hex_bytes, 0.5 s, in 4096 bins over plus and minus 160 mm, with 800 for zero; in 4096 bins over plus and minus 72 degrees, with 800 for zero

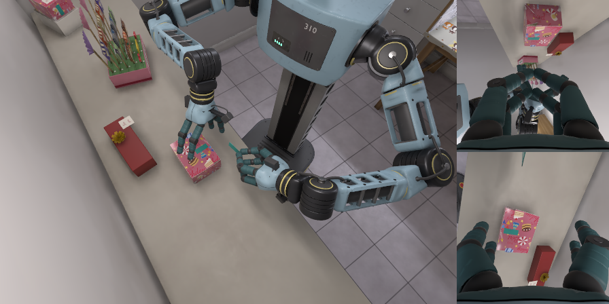R -88 625 338, -9 92 -37, -55 -36 -75, 112, tips 19 -74 126, 19 71 128, -19 71 128, -19 -71 127. L 28 600 265, -64 48 60, -72 -10 -69, 0, tips 19 8 130, 19 -6 130, -19 -8 130, -19 6 130. Base. Camera 1680, -2 90 43, 100 2 0

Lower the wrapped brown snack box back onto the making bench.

67D76F9968E97938E80008008008008008008008008008008008008007938B65E77AC943C74FFF800800800800800800800800800800800800800800800
